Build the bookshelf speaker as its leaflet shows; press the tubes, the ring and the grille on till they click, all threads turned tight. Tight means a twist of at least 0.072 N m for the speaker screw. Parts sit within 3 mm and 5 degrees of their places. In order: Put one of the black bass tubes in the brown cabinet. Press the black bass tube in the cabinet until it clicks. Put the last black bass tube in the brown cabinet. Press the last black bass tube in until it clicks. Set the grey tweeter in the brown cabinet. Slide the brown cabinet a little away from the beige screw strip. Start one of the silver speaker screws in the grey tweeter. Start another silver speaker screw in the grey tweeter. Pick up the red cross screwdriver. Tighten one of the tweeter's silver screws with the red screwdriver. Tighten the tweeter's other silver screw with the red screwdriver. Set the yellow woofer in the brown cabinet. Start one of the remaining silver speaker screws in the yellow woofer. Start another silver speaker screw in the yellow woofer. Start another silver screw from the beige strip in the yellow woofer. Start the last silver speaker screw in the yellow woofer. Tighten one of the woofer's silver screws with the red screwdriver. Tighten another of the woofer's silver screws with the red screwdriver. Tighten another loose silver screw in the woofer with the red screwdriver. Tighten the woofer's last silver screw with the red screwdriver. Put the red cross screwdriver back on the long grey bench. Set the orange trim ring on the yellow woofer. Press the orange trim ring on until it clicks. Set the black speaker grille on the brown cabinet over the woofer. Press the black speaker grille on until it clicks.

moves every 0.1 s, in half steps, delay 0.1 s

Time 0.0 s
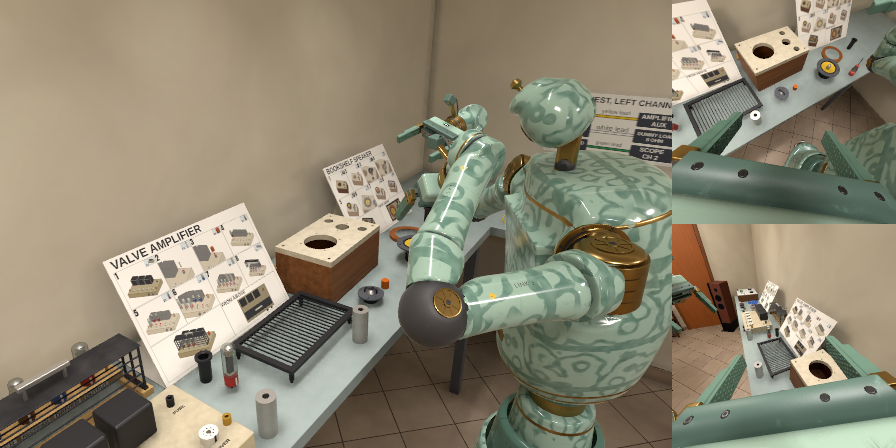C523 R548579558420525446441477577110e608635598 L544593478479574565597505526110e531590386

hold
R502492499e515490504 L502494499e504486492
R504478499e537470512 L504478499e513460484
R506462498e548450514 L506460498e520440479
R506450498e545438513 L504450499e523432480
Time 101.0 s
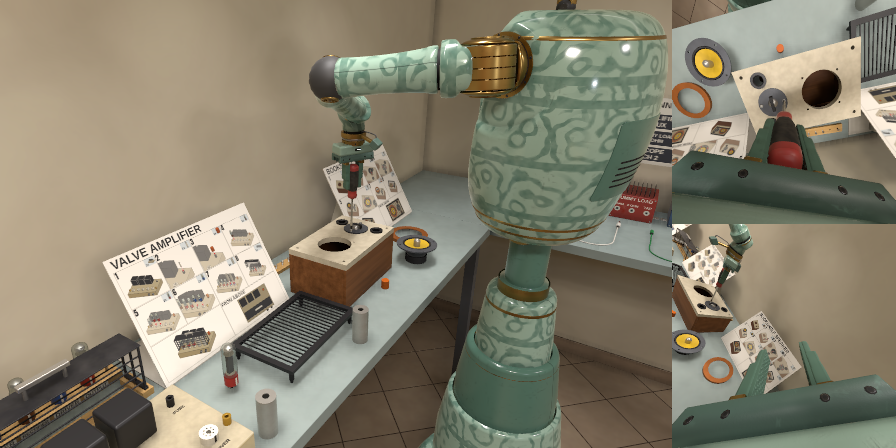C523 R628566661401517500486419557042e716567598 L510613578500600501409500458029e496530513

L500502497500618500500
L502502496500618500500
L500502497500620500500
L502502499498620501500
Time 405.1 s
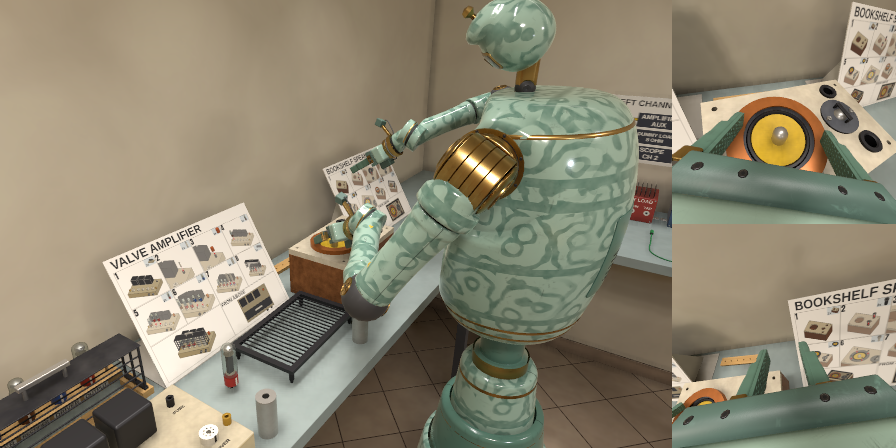C523 R514612619427557538546500589041e621557612 L497645559462554575589500545106e512622447

hold
R496502503
R496504499 L497534496
R491508479e486498500 L497508494
R483512454498502500503e472502500 L494480489491498495500
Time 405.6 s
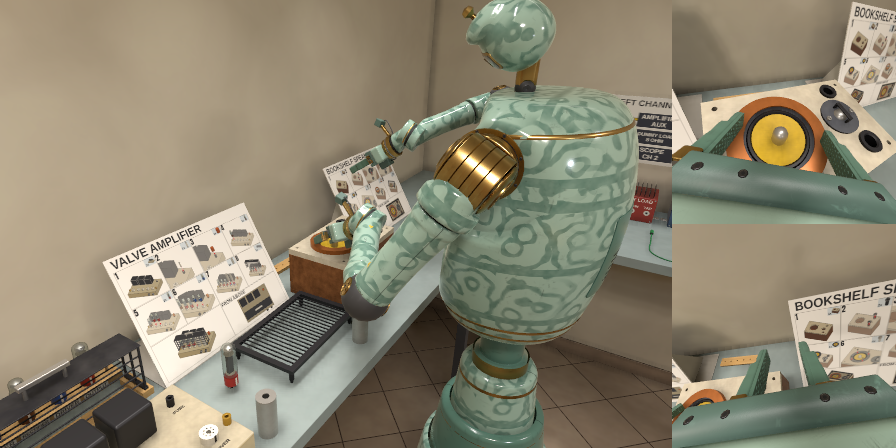C523 R513612618427557538546500589041e621557612 L497645559462554575589500545106e512622447

R477516427496504501500e455512499 L486462476495494495500
R474520407496504503518e434518494 L481462458497490496500
R472520397498504502500e426520491 L472482434499486496500
R472522395498504500518 L460502413499480494500
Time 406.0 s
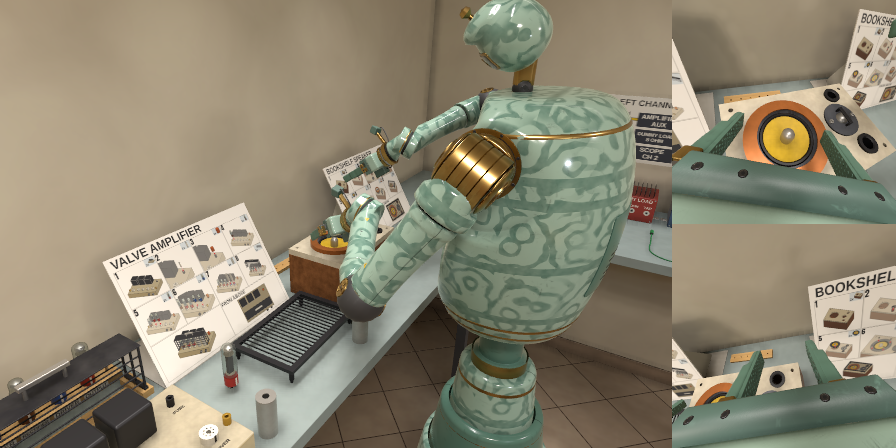C523 R508615604427557538548502588062e611559611 L495639554461558571588500548106e511622444

R470522395496504501500 L455512404499478494500
R470522395496504501519 L455516402501478496500
R472522395496504501500 L457518401501478496500
R472520397496504503509 L459522401501478496500
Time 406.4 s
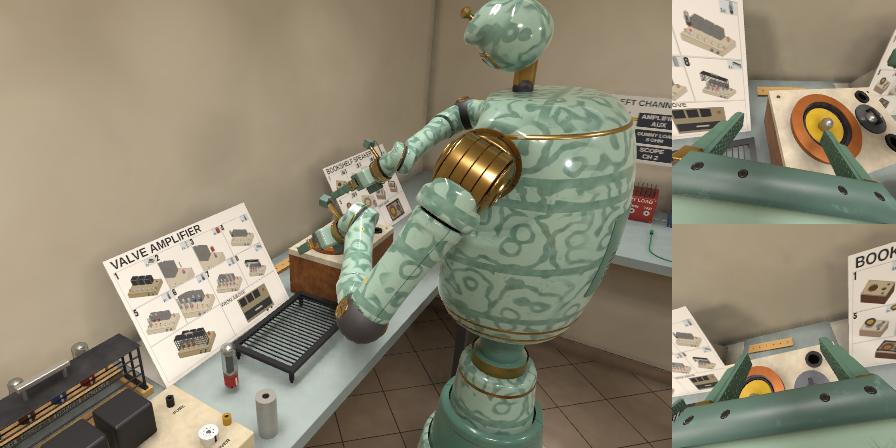C523 R502620581428558539551505586099e593566607 L486640534453560565579496561106e511622428

R470522399496504503500 L457526401501478496500e516492421
R470522399496504503500 L457528403499478496500
R472522397 L459528403502478498500
R472520397498504500500 L459526403502478498500
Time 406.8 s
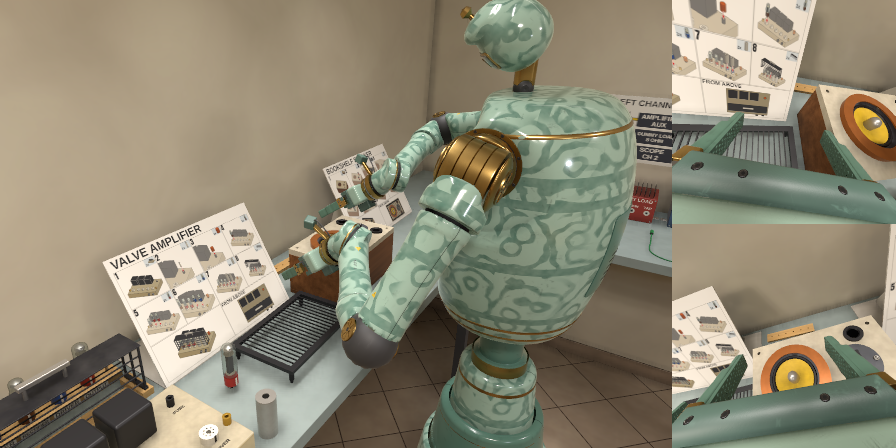C523 R495624559428557540553509584108e575575596 L476645513445561557568493573106e513620410

R472520397496504501500 L459526403502478498500
R472522397496504503500 L459528403502478498500
R472522397496504503500e450532411 L459528403502478500500
R472524399496504503500e455526408 L459530405502478500500
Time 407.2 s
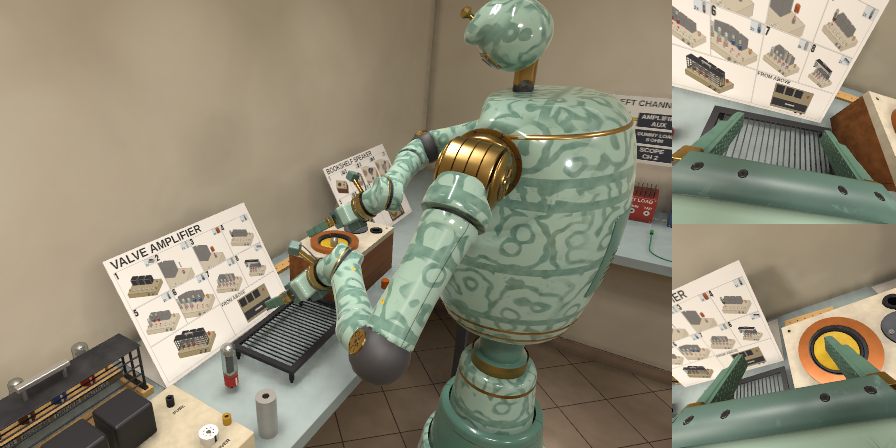C523 R489629537429557541556511582108e561584578 L467651492437561548555490583106e515614394

R476532413496502503500 L467538420502482500500
R481544432 L477548441502486500500
R490566461498500500500 L487550468502492500500
R496590484 L496546486500496500500
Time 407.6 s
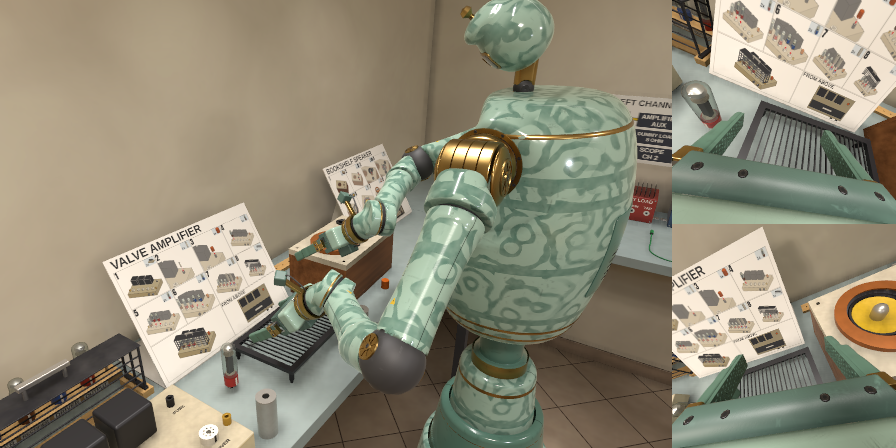C523 R483636517429557541558513581108e553590559 L460659474432560541543489589106e519609385

R499602496498500500500 L501530496
R502604502e507530469
R503586504
R503562504
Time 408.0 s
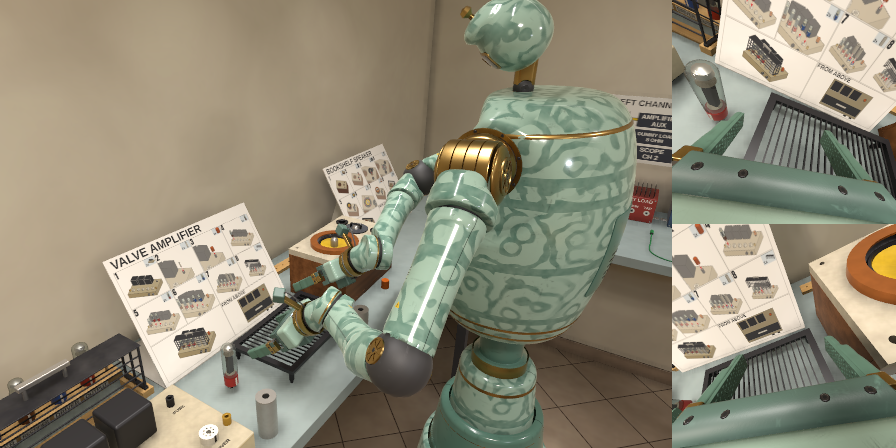C523 R482656515429557541558514580108e554597551 L459666472431560540542488590106e521611386

R502534502
hold
R500500502500500500500
hold
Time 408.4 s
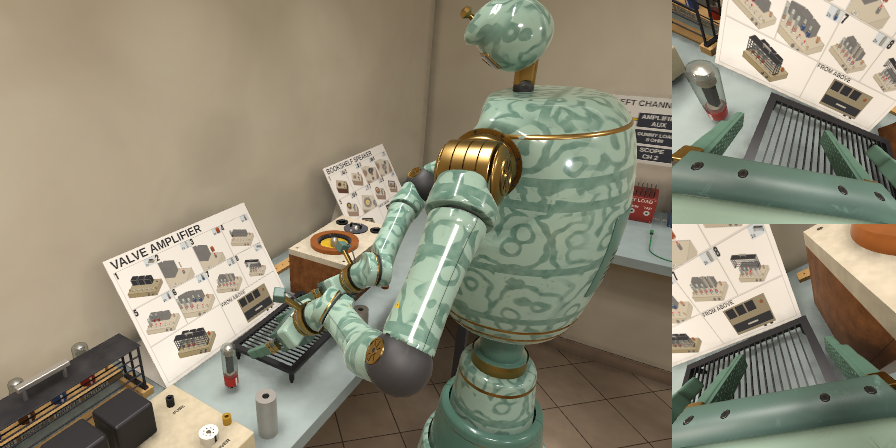C523 R483665515429557541558514581108e555600548 L459666472431560540542489590106e521611386

R500502502 L500500502
R497512505500498500500 L500506512504502501500
R493526509502496500500 L497514523507502505500
R495532509 L499520520507502503500
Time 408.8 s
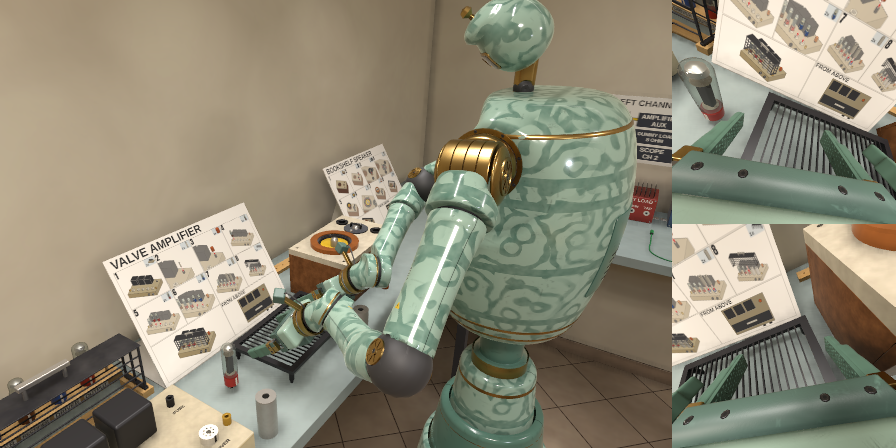C523 R482667516428557540557514581108e555600548 L459667474431559541542487590106e521612387

R499530504 L502522510
R502518500 L500520502
L500520500
hold
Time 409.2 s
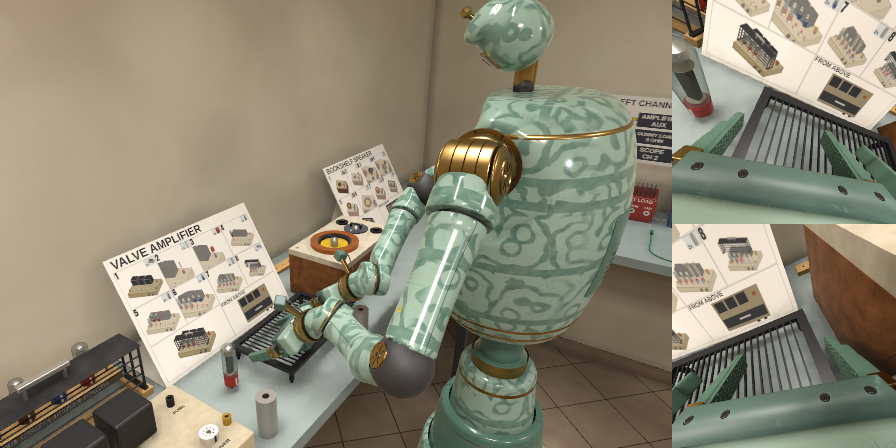C523 R481672517428557540556513582108e556602546 L459671476430558543543486589106e523615390

L502504500
R499500496 L502500502
R497500492 L503500506
R497498490e505508491 L505498507
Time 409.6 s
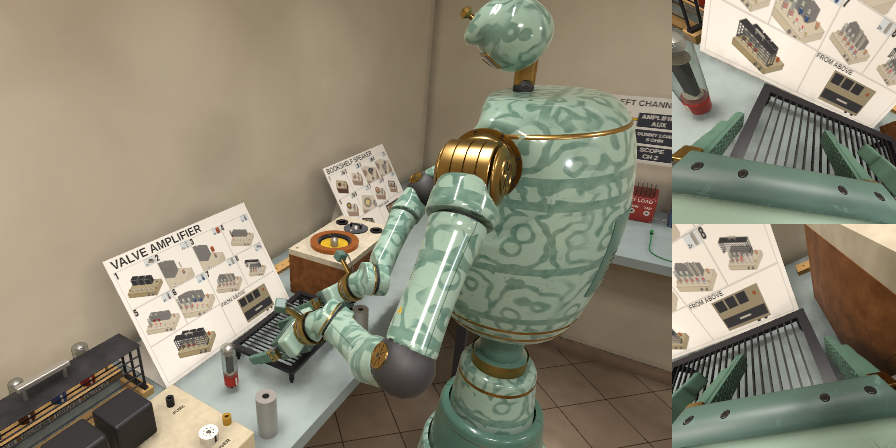C523 R481672516428557540556514582108e556602545 L459673476430558543543486589106e523616390

R497498492e507512493 L505498509
R497500492e505508493 L507498509
R497498490 L508498511
R496496488 L508496511
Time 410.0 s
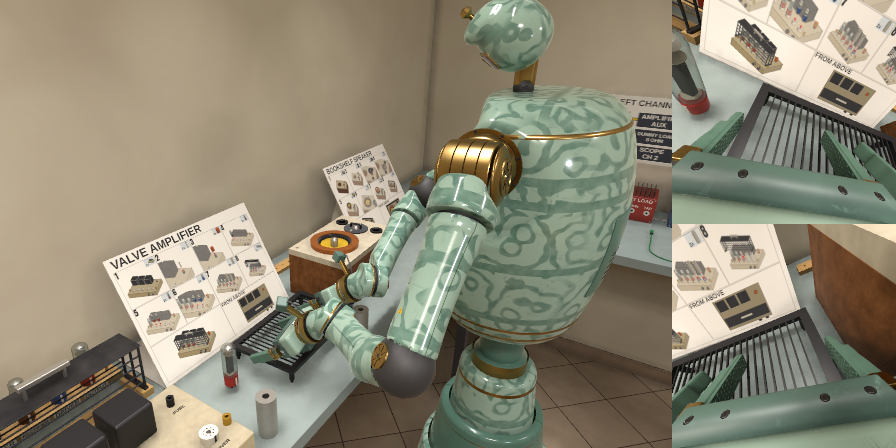C523 R481672516429557541557512581109e557604544 L459673477430558542543487589108e523616391

R496492488 L508492511
R498482488 L507484509
R498476488 L509478509e506500497
R498482488 L510484511e506502499
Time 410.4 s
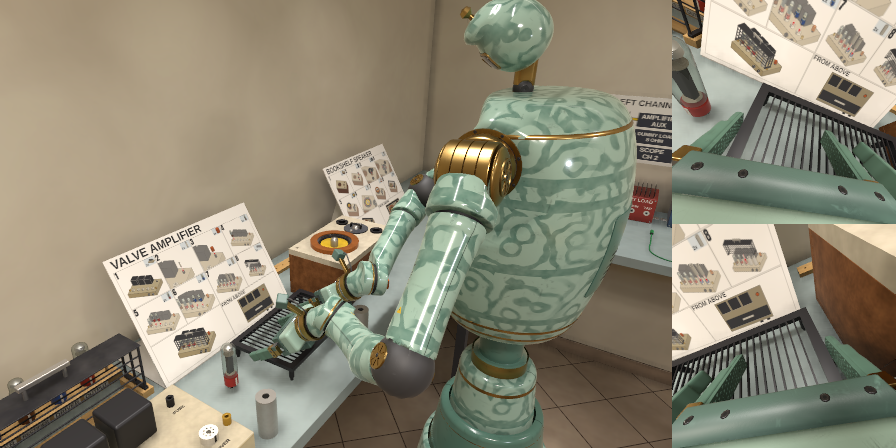C523 R481670515429557541557512581109e557604544 L459670477430558542543488590108e523616391

hold
R496494488 L508496511504502499500
hold
R498496488 L507498509
